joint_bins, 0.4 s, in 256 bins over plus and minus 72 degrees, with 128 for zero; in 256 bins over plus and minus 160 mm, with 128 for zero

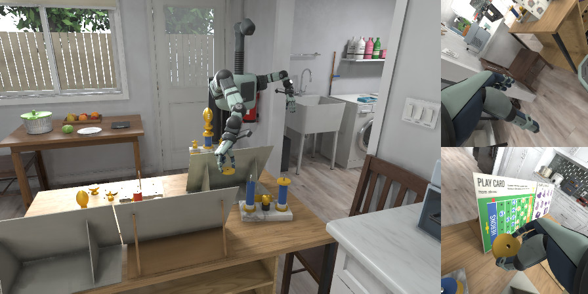R joints 122 39 -5 66 36 -7 46, 523 -649 1017, 35 -7 -93, -17 -99 1, 33, tips 13 7 105, 13 68 105, 5 38 53, -8 35 47. L joints 99 132 99 136 72 -27 -118, 219 402 1047, 0 1 -100, -77 64 0, 81, tips 13 10 103, 18 -89 104, 3 -90 105, -11 -90 102. Torso joints 814. Base. Camera 1222 -1472 1507, -63 70 -34, 74 67 1

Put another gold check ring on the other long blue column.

128 128 128 128 128 128 128 57 128 128 128 128 128 128 128 128 128 128 128 128 128 128 128 129 128 128 128 255 128 128 128 128 128 128 128 128 128 128 128 128 128 149 162 128
